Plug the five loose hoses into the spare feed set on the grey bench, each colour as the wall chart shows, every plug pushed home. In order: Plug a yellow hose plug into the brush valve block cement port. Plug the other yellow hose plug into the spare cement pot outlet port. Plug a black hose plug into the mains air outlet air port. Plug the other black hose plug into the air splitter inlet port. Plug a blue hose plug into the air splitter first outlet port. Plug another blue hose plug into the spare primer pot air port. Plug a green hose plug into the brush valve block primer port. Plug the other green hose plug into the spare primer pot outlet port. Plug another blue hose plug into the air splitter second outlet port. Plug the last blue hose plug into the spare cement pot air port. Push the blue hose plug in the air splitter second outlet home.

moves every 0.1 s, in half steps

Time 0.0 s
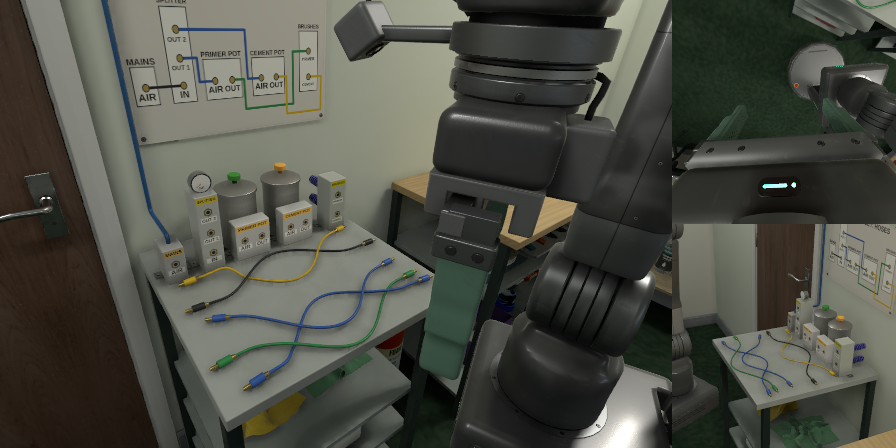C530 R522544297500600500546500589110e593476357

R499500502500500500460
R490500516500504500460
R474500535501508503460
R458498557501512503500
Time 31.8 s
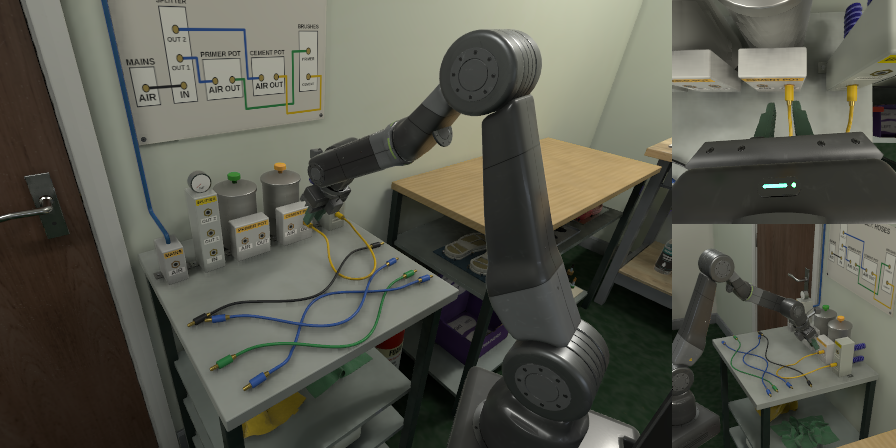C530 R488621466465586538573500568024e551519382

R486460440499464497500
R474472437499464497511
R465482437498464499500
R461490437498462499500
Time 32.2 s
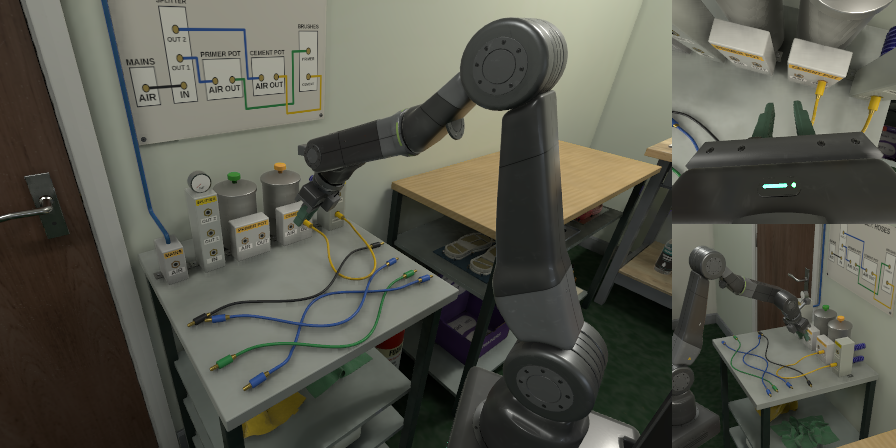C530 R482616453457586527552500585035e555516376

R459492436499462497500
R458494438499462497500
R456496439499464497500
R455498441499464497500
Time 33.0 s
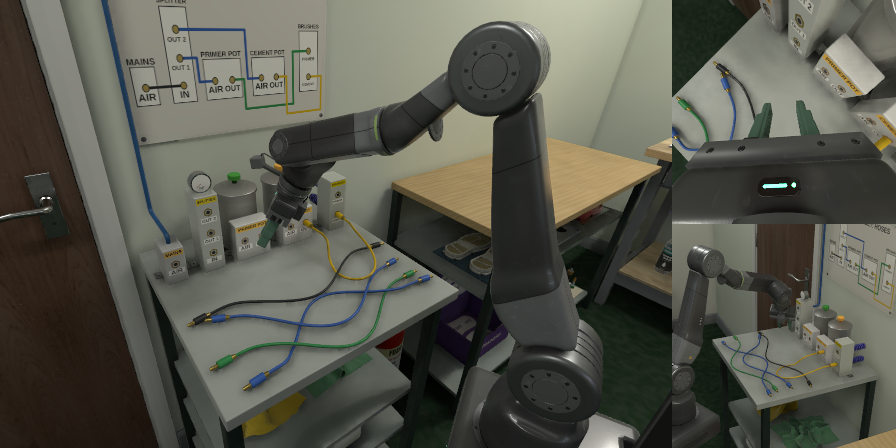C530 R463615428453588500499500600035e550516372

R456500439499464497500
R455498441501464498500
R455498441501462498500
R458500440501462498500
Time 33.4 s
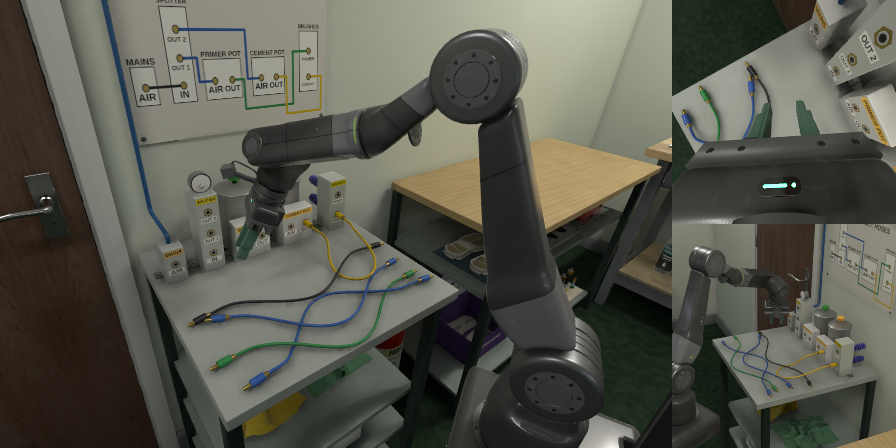C530 R453615415457589488472500596035e544519372

R458502440500464500500
R457508442501464498500
R459516443501462498500
R464528447501462498500
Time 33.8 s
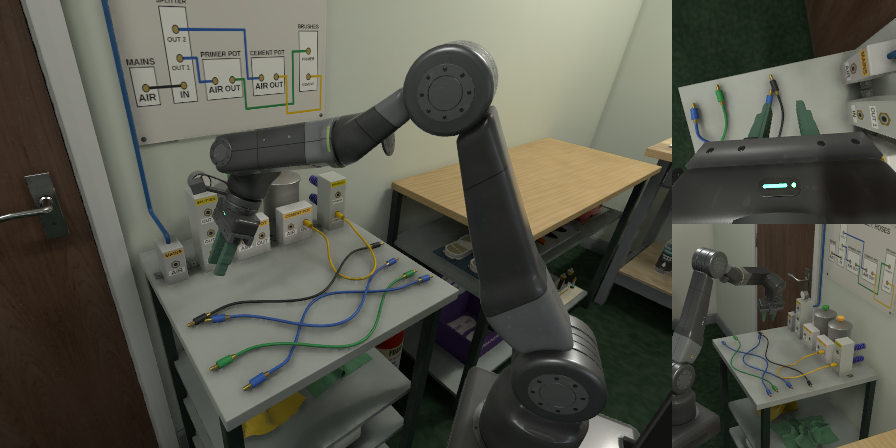C530 R444618403463590477447500585035e536522371

R470540453501464498500
R477546464501466498500
R487544476500470500500
R494530487500480500500
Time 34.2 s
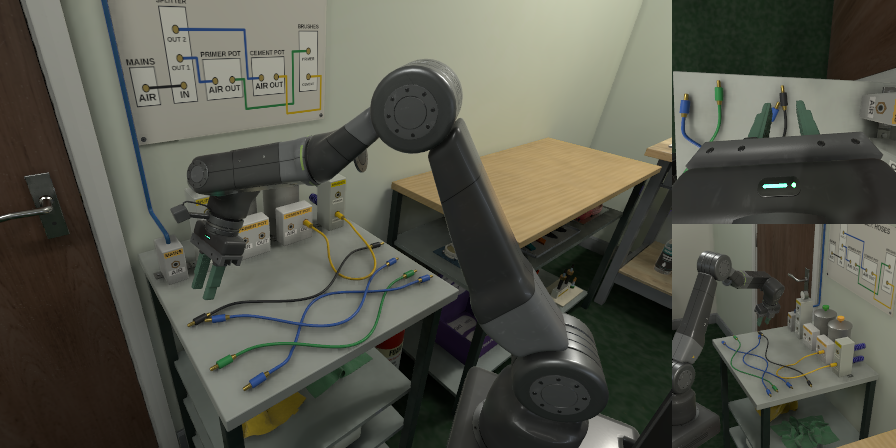C530 R439627396471591470428500570035e527528372

R499512496
R501502498500498500500
hold
hold
R488504485500500500487
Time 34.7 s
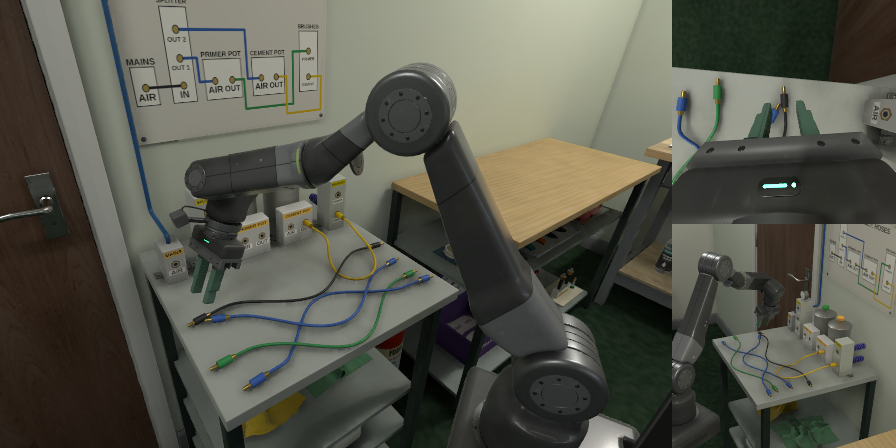C530 R439628396471591469427500568035e526529372

R479514471
R482530474
R492542487
R499548496499502502500
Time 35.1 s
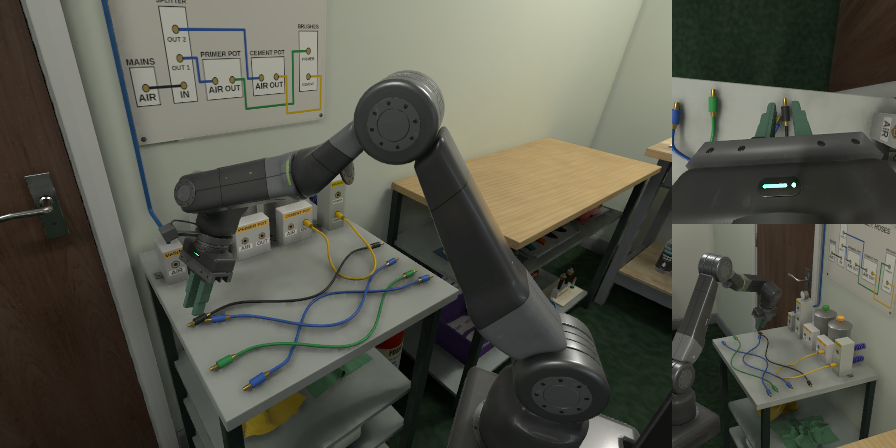C530 R435633392472591469427500568022e521532371

R504548501
R512532513
R519516519
R516504514
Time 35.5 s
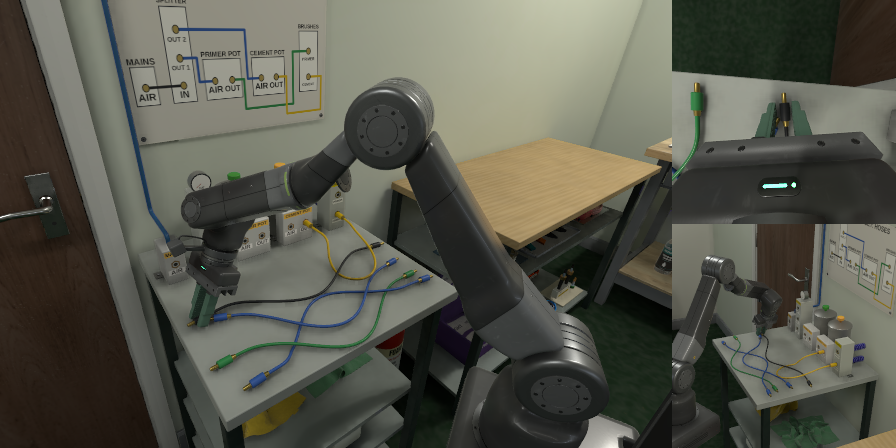C530 R437641393471590469427500569022e520534373

hold
R505502504501500498479
hold
hold
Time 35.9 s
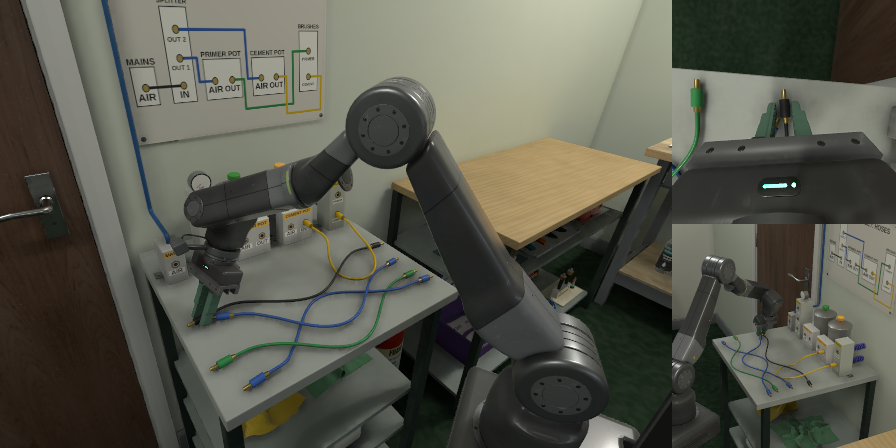C530 R437641394471590469427500569021e520534373

hold
hold
hold
hold
hold
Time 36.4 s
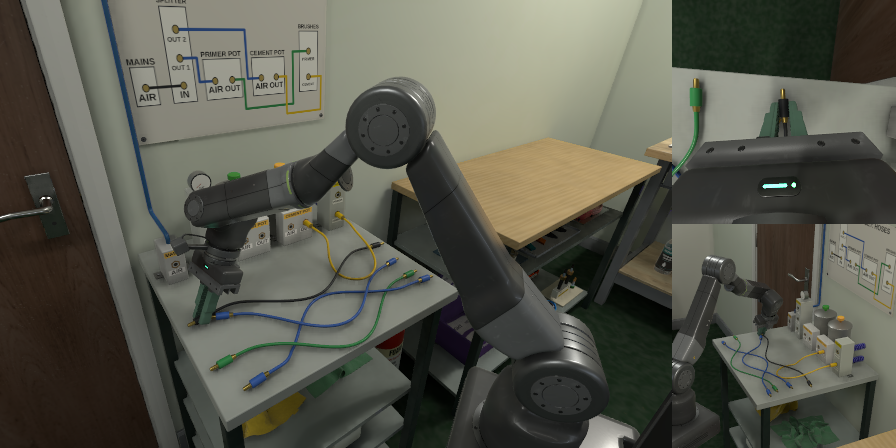C530 R437641394471590469427500569014e520534373

R490494492501506498500
R476486485501512498500
R465478479500524500500
R466476477502534501500
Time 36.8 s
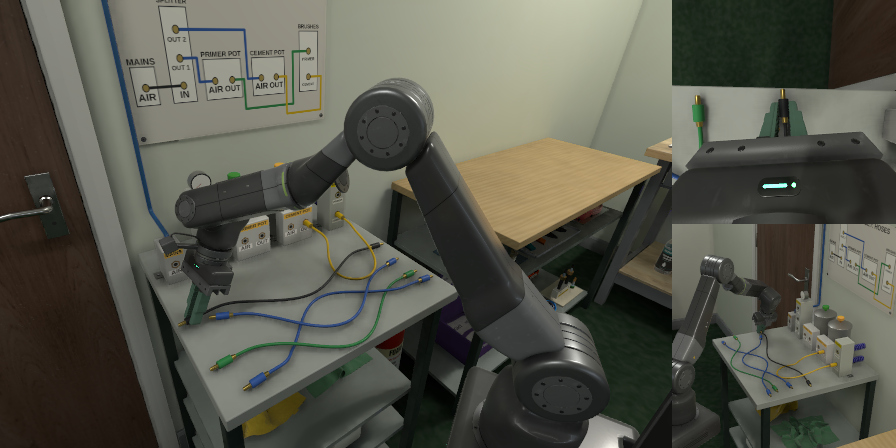C530 R433639392469591472434501575014e519534371

R466474477502538501500
R464474476499538502500
R463476480499538502500
R464476481500538500500
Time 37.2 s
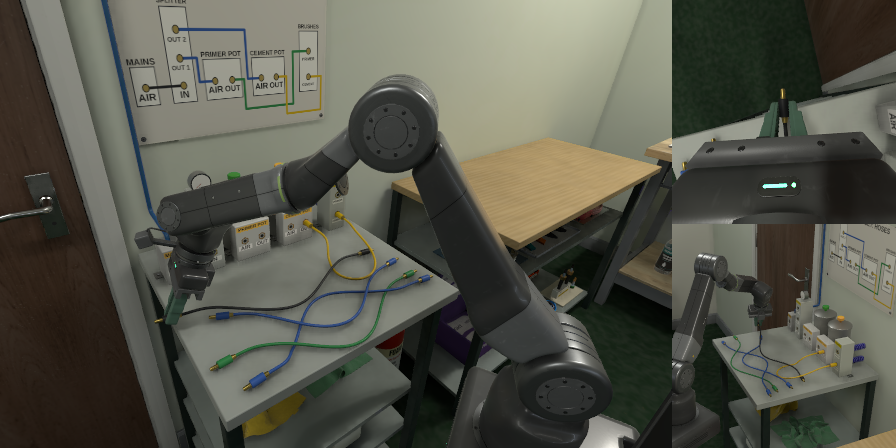C530 R425634387462591482458500591014e520532365

R464474481500540500500
R465474485500540500500
R467472492500538500500
R470470500500538500500
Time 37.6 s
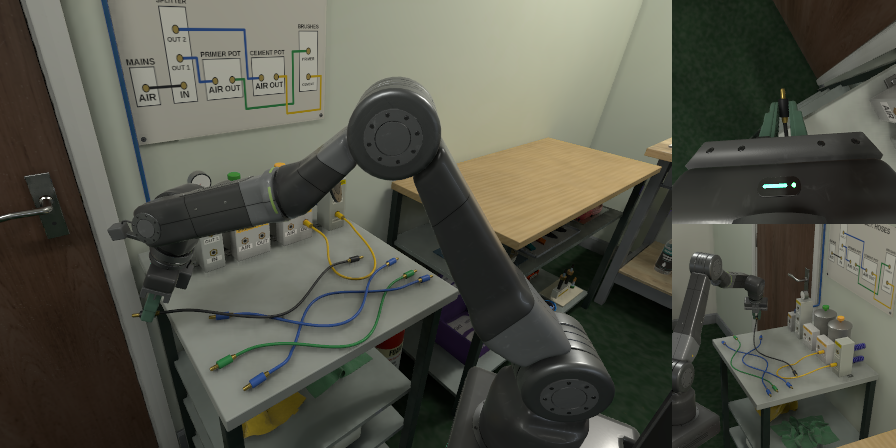C530 R417629384459591494485500599014e518532359

R483472517500540500500
R499478532500540500500
R513486541499540502500
R520492544502538501500
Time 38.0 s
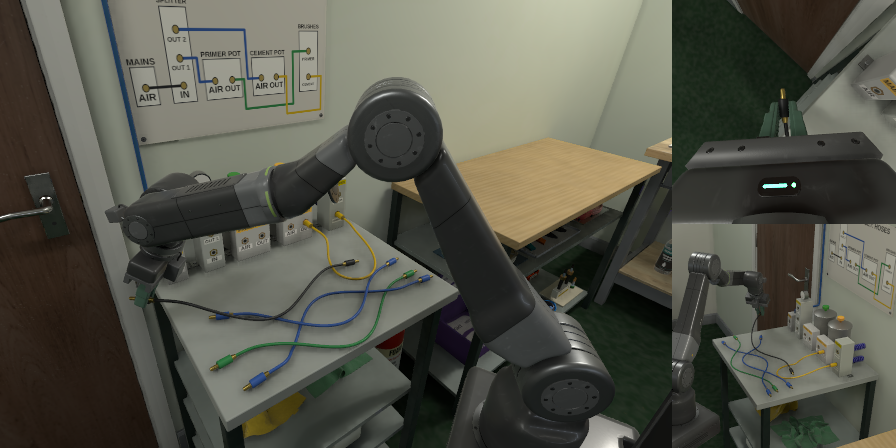C530 R415625389459591506515500599014e519532359

R523496542502538501500
R523498542500540500500
R524500545500540500500
R522502546500538500500
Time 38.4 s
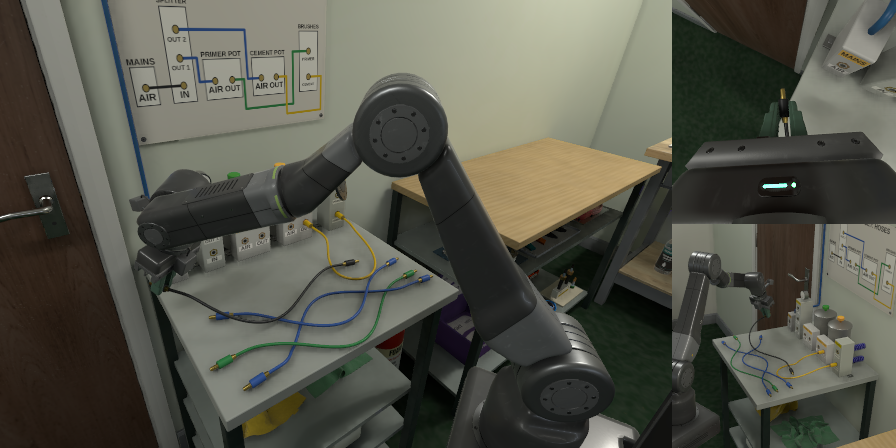C530 R420625399462591518542500591014e520531360

R520508545500538500500
R516512544500540500500
R512514543500540500500
R508518541500538500500
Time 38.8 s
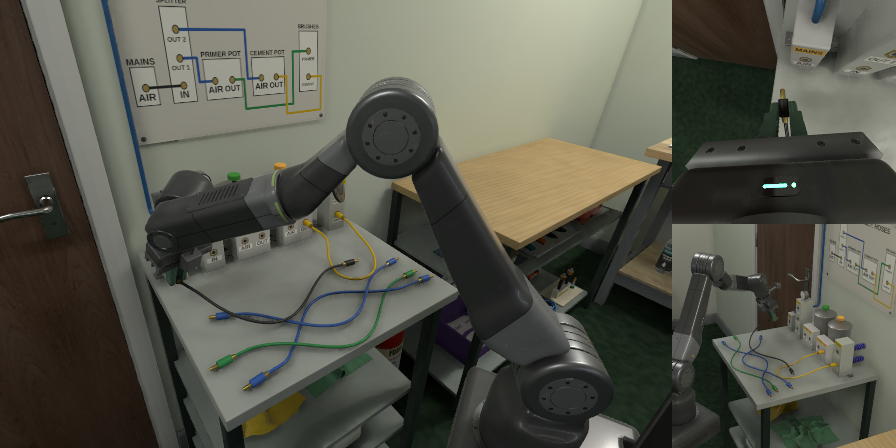C530 R423627408469591527566500575014e518533362

R505522538500534500500
R502520530500526500500
R500510517500516500500
R502502505
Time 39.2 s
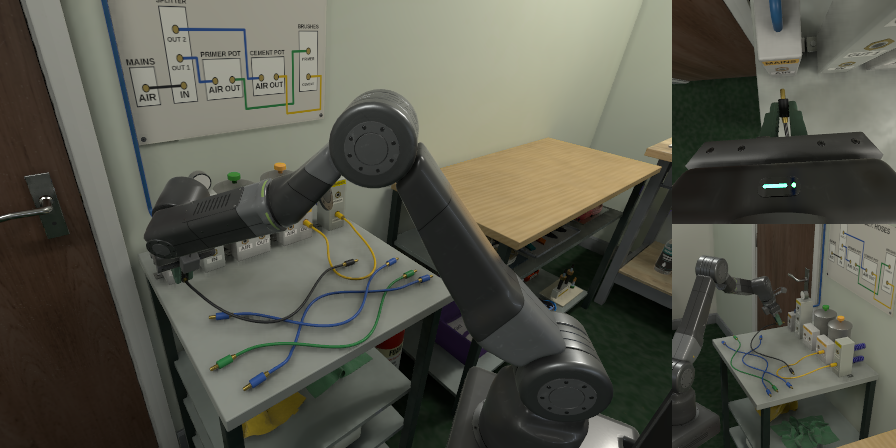C530 R423631415475591533580500560014e514537364

hold
hold
R491496514
R482496527502500501500
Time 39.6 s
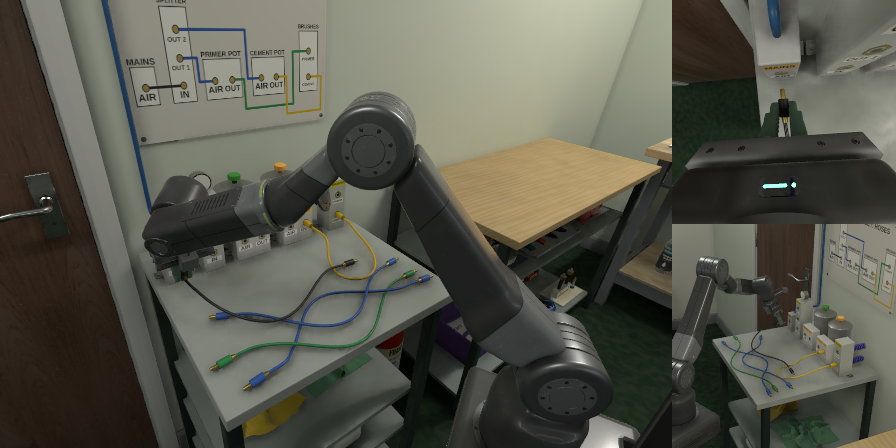C530 R422631417475591533580500560014e513537364

R481498529
R486496522
R488496517
R488498517501500503500
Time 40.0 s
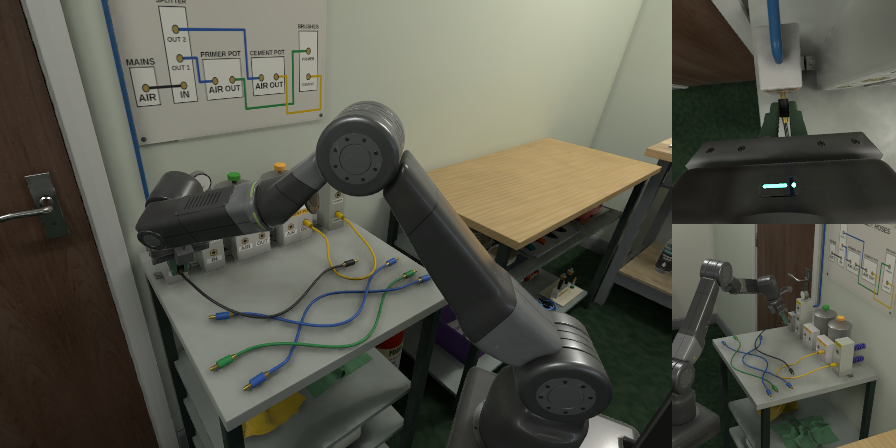C530 R418631421476591534580499560014e510541367

R487498519
R487498519
R484498522503498503500
R484498520
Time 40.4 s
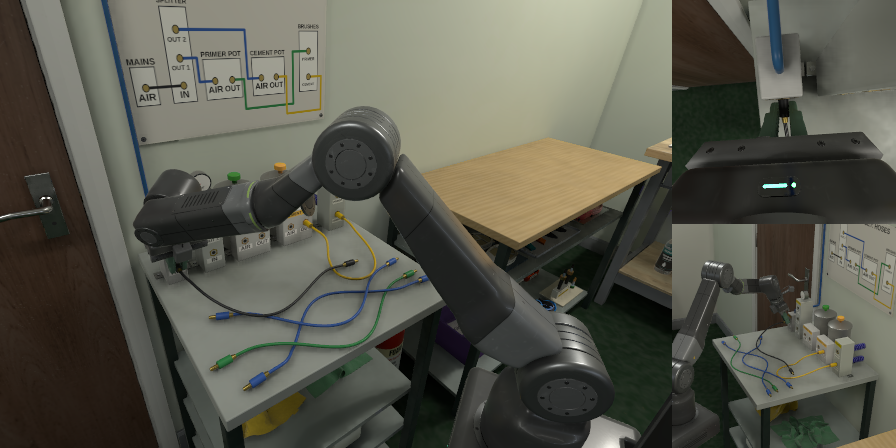C530 R417631423476591534580499560014e509543368

R482498521504500506500
R482498521
R482498521504498506500
hold
R489498513502498505500
R496498505
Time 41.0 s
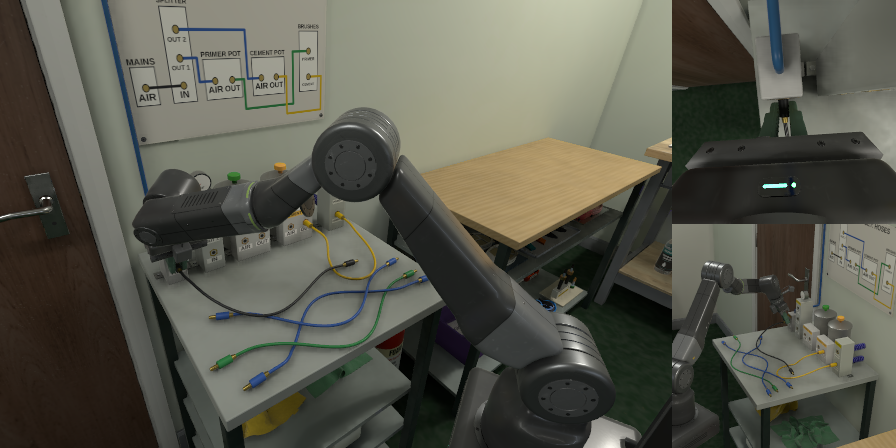C530 R417631423476591533580499560014e509543368

R501498498501498503500
R504498495500500500500
R506498496
hold
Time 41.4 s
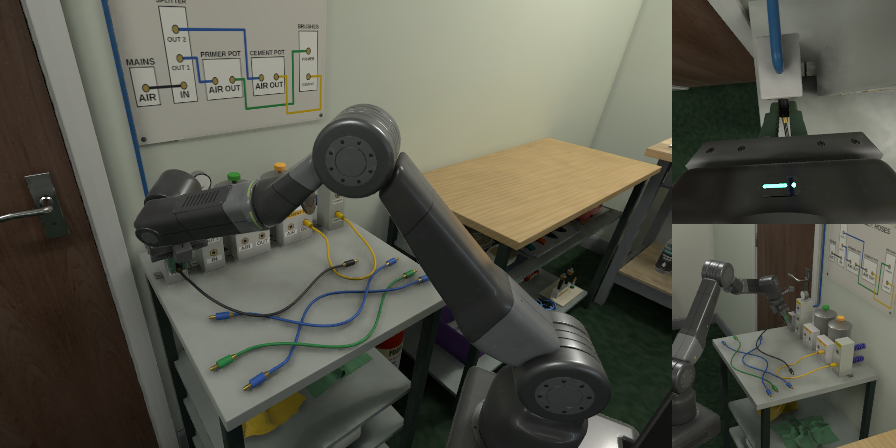C530 R417631423475591534580500560014e509542368

hold
R506498496498500499510
hold
hold
hold
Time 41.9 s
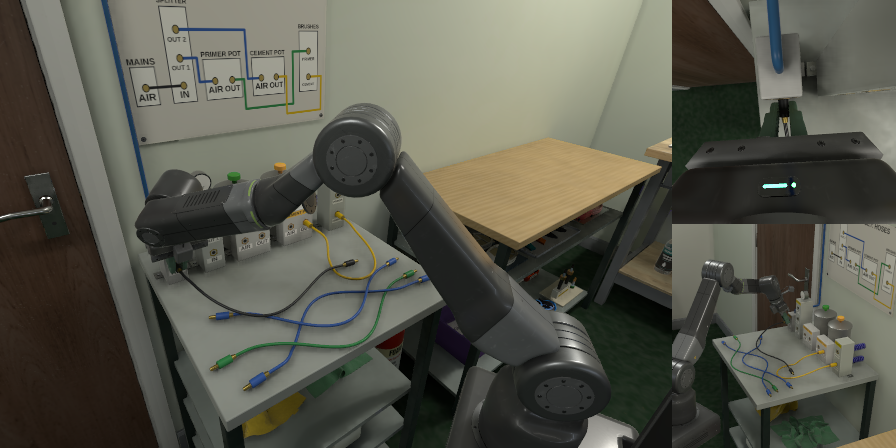C530 R417631423475591533580500560014e510542368

hold
hold
hold
hold
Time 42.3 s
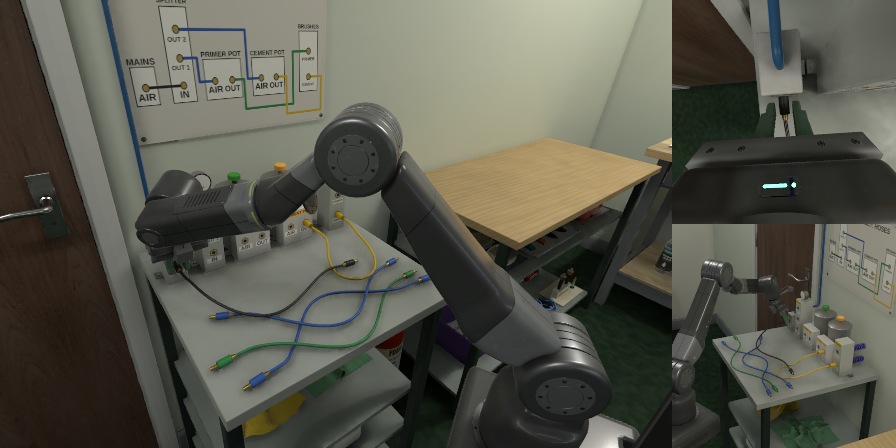C530 R418631422475591533580500560024e510541368

R506486496
R512466490500502500500
R525448484500510500500
R540442483500522500500
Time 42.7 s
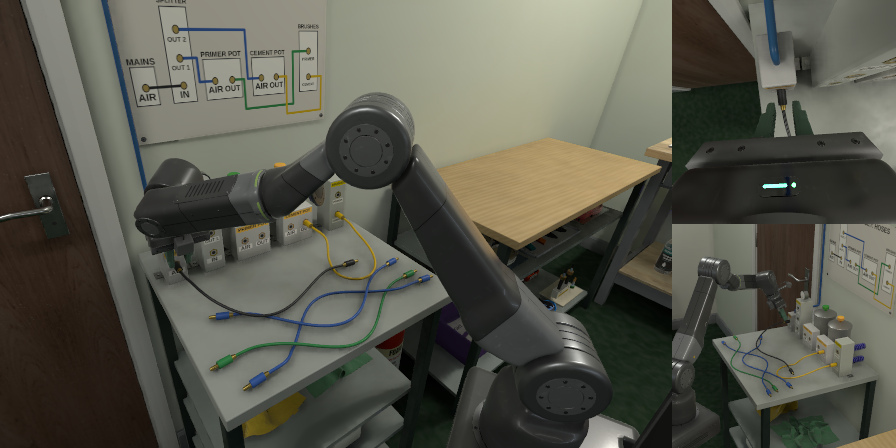C530 R421623419477591534583500556024e513538366

R557450489500530500500
R569462497500536500500
R575474506500538500511
R576484513500538500500
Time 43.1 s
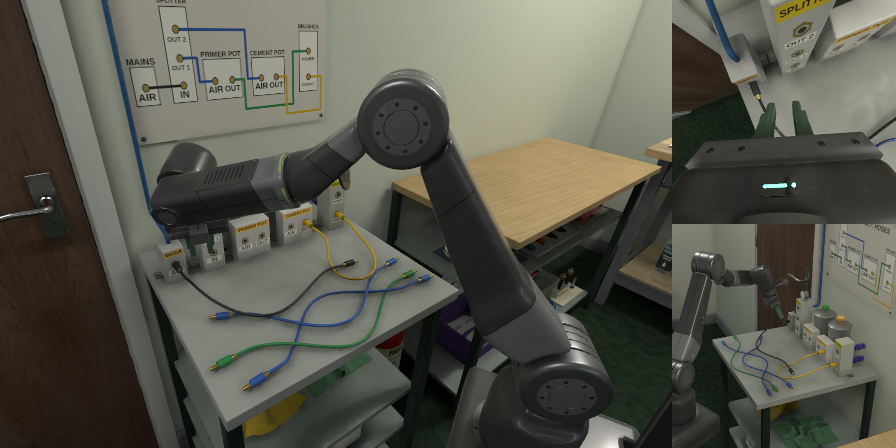C530 R435616419486591539595500533024e522530363

R578490520500536500500
R578494524500536500500
R576496525500538500500
R576496525501538498500
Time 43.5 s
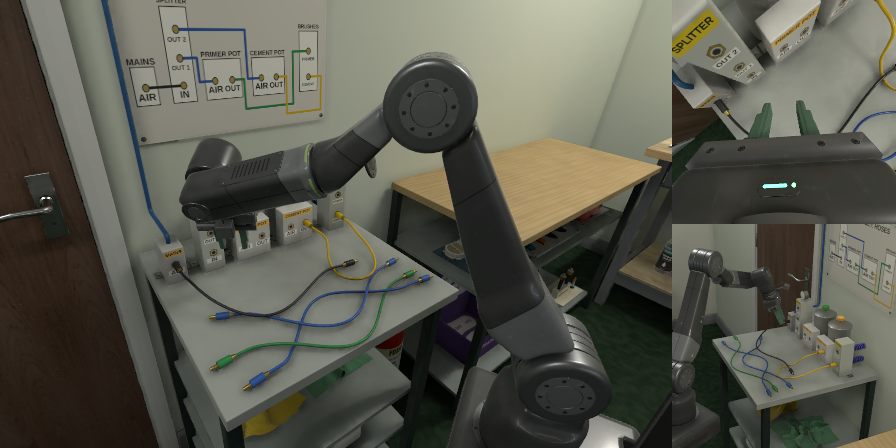C530 R452615424497591542600500505035e529525364

R577498528501536498500
R575498527500536500500
R575500527500538500500
R575498527500538500500
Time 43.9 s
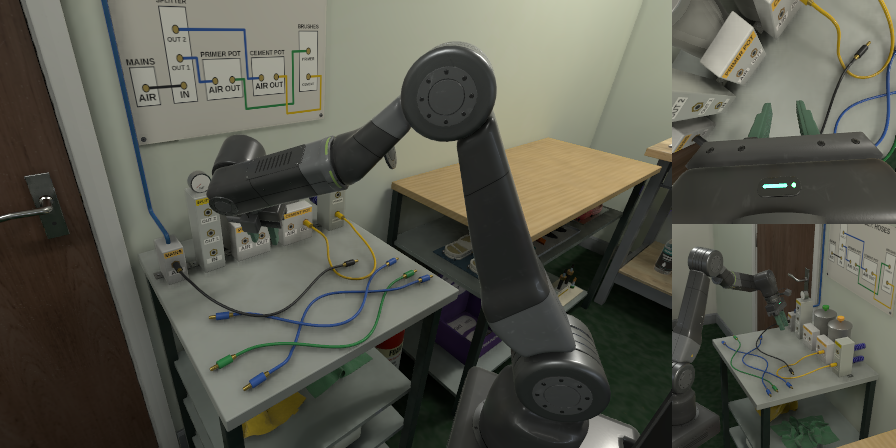C530 R468615430509591541598500478035e534522366

R575498527501536498500
R576498525501536498500
R576498525500538500500
R575498527500538500500
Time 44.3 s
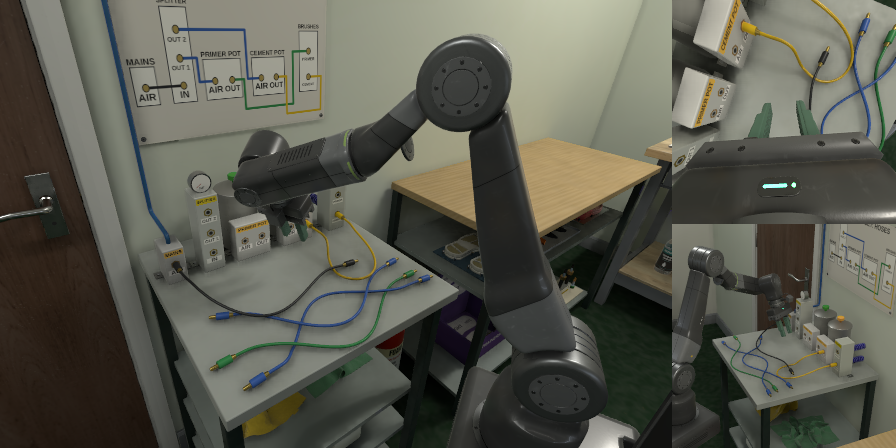C530 R484615436520591537588500452035e539520369

R575500527500536500500
R575502527500536500500
R576506525501538498500
R574516525501538498500
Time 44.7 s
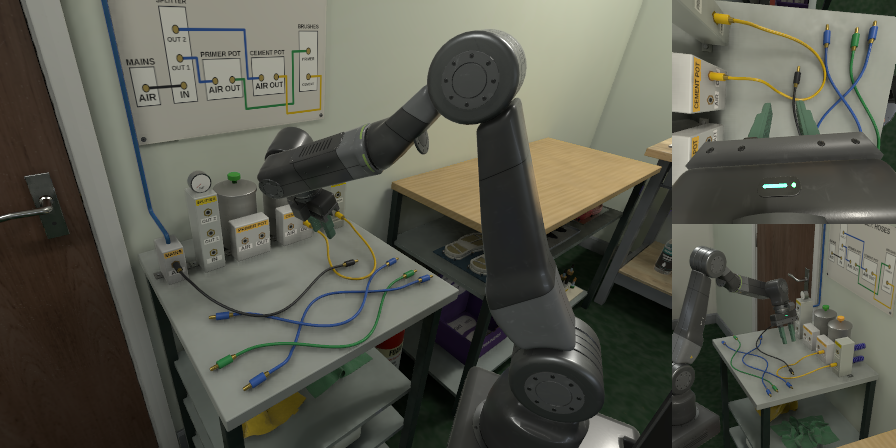C530 R500616442530591530571500430035e544519372

R567528522500536500500
R560542517500536500500
R545548512501534498500
R527544508503530499500
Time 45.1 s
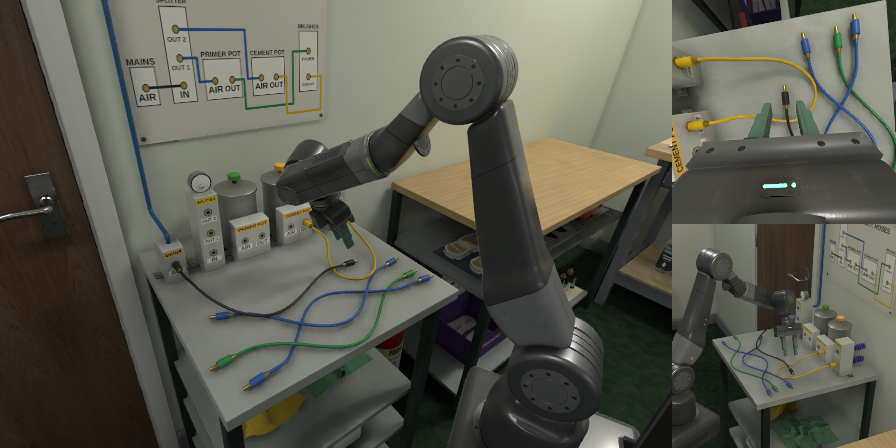C530 R511625445537591521551500414035e543521378

R515530501502520501500
R509514499500510500500
hold
hold
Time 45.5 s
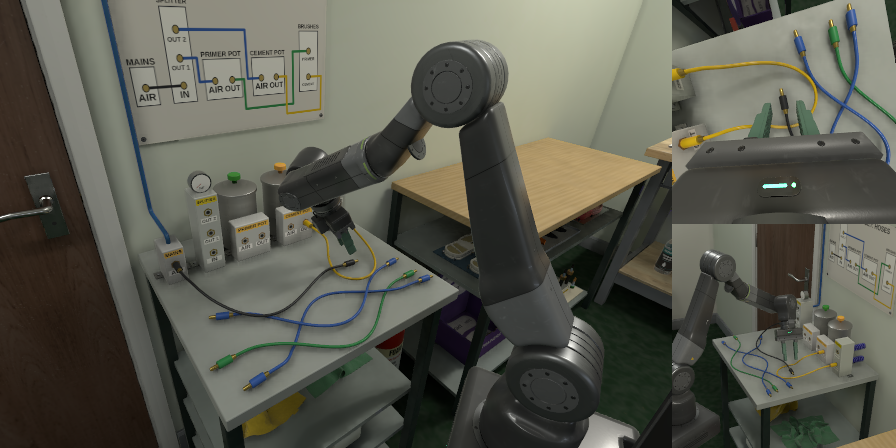C530 R512628445538590519545500411035e541522380

hold
hold
R502516501499494502496
R506536502499488504500
R508544503499484504500
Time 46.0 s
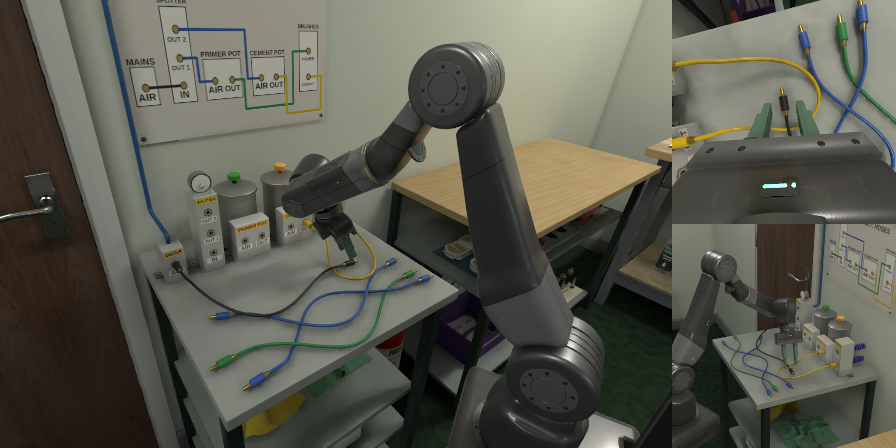C530 R512633446536591520550500413035e541523381

R508542503499484504500
R506540502499488502500
R504536501
R501522498
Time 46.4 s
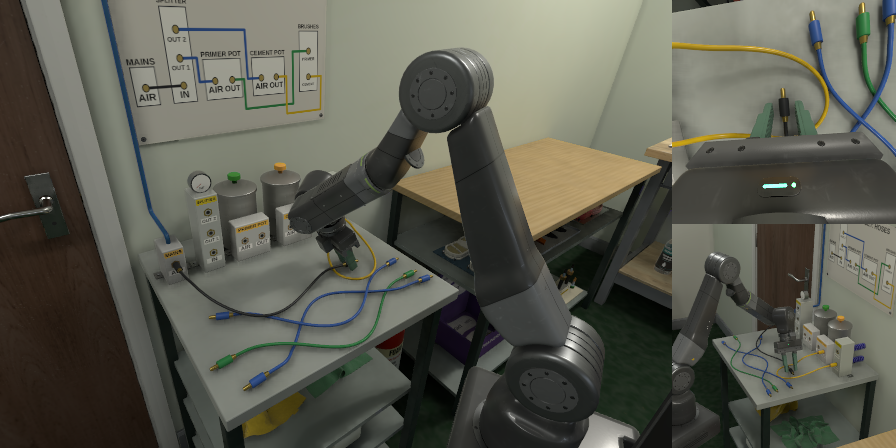C530 R513642447534592522556500417031e538525383

hold
hold
R501502498499500502470
hold
R501502498500500500500
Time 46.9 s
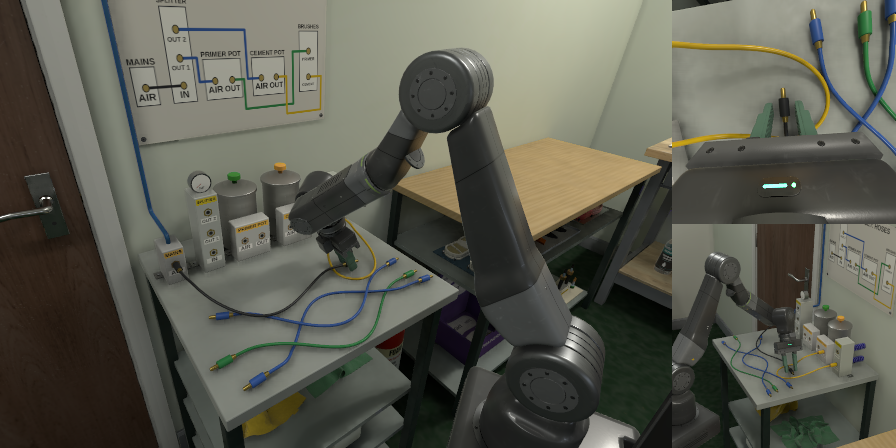C530 R513642447533592522556500417031e538525383

hold
hold
R502502501
hold
hold
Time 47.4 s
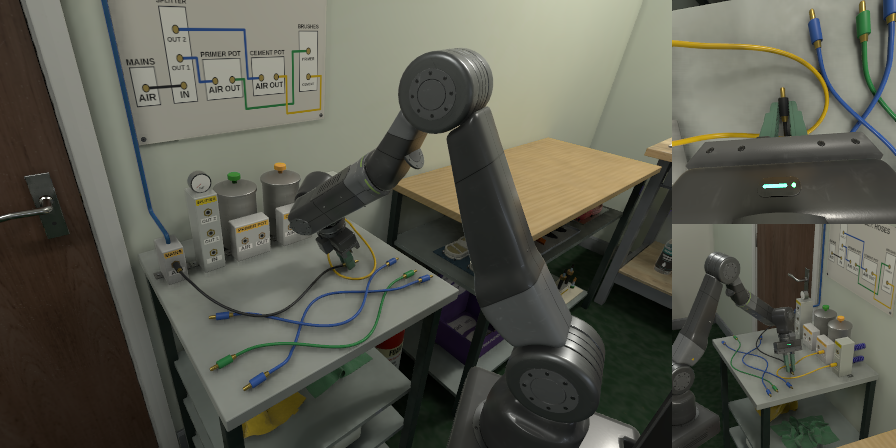C530 R513642446533592522556500417014e538525383

R496476499500496500500
R491448497500488500500
R485422495500476500500
R481412493500466500500
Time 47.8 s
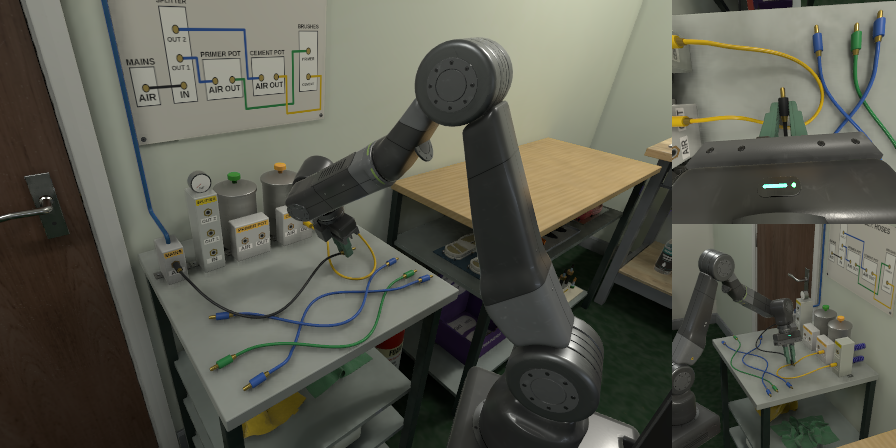C530 R510630446530592526566500425014e542522379

R474410490502462501500
R466414488503460499500
R454424481501460498500
R443434475501462498500
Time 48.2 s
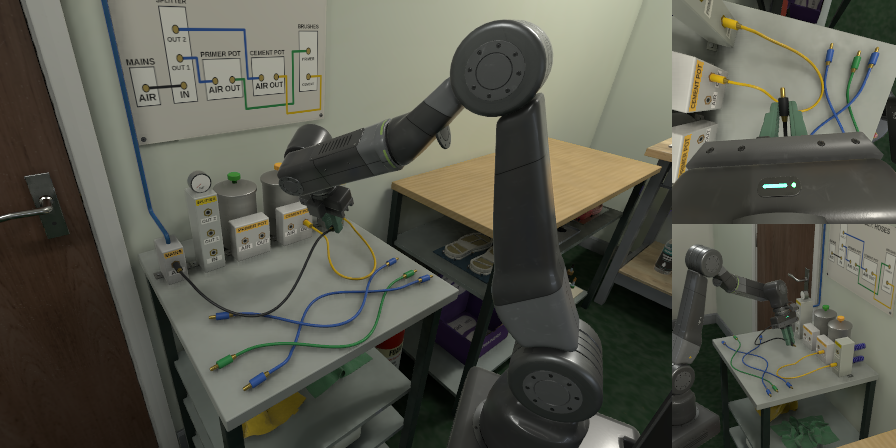C530 R502613443522591535585500447014e550516371

R430450470503460499500
R420466467502460501500
R417482466500460500500
R415492463500462500500
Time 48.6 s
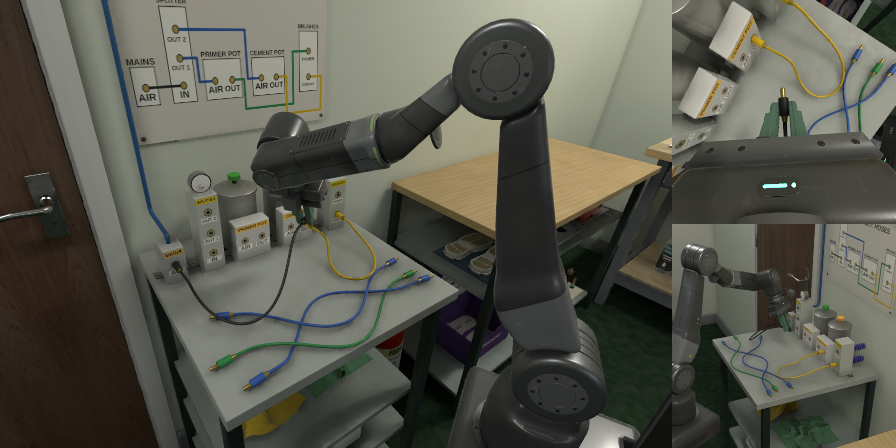C530 R485606436511591541597499474014e549516366

R414496462502462501500
R415500463502460501500
R415502465502460501500
R414508467499460502500
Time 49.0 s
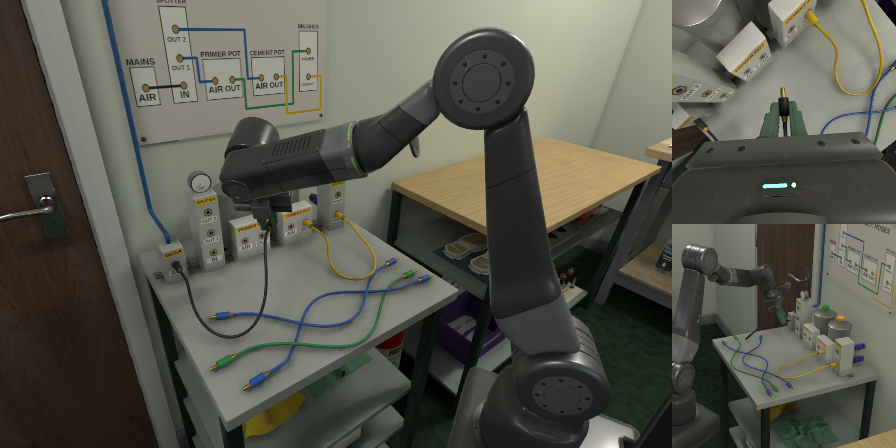C530 R466607428499590544600499503014e542518364

R417520472499460502500
R420532480502460501500
R428548487502460501500
R436562496501460503500
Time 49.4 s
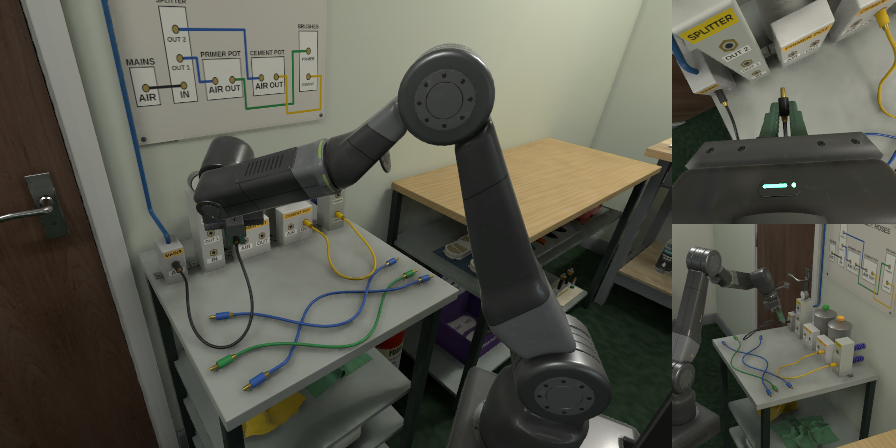C530 R449615425486590542595499532014e533523364

R451572506501460503500
R464572512501462503500
R478560513501466503500
R485542512502472501500
